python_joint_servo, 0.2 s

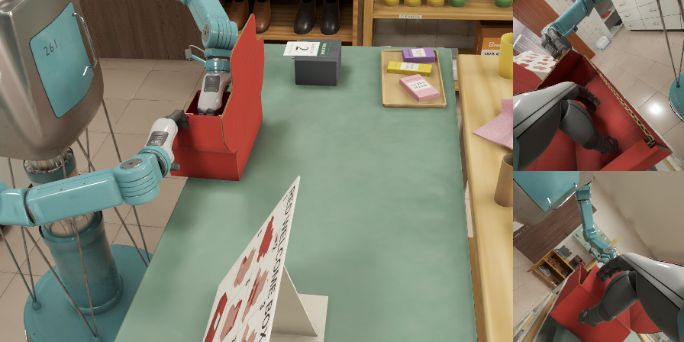R joints 20 36 -21 96 114 -68 -82, 407 -118 947, 7 67 -74, -1 74 67, 74, tips 15 3 124, 21 92 125, 4 91 125. L joints 64 31 -80 93 83 -53 -38, 438 39 877, 4 1 -100, 1 100 1, 71, tips 15 -5 125, 21 -94 125, 5 -87 125. Torso joints 349. Base. Camera 836 -1095 1690, -21 76 -62, 98 20 -7
right.servo_j([0.348, 0.621, -0.365, 1.676, 1.989, -1.193, -1.428])
right.gripper.move(0.074)
right.move_thumb(0.015, 0.003, 0.124)
right.move_index(0.021, 0.092, 0.125)
right.move_middle(0.004, 0.091, 0.125)
left.servo_j([1.122, 0.540, -1.399, 1.622, 1.444, -0.917, -0.658])
left.gripper.move(0.071)
left.move_thumb(0.015, -0.005, 0.125)
left.move_index(0.021, -0.094, 0.125)
left.move_middle(0.005, -0.087, 0.125)
torso.move(0.349)
base.move(0.000, 0.000, 0.000)

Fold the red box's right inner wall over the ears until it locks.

right.servo_j([0.348, 0.618, -0.368, 1.675, 1.979, -1.190, -1.434])
right.gripper.move(0.073)
right.move_index(0.022, 0.091, 0.125)
right.move_middle(0.004, 0.092, 0.126)
left.servo_j([1.107, 0.533, -1.413, 1.595, 1.434, -0.913, -0.674])
left.move_index(0.021, -0.090, 0.126)
left.move_middle(0.004, -0.090, 0.125)
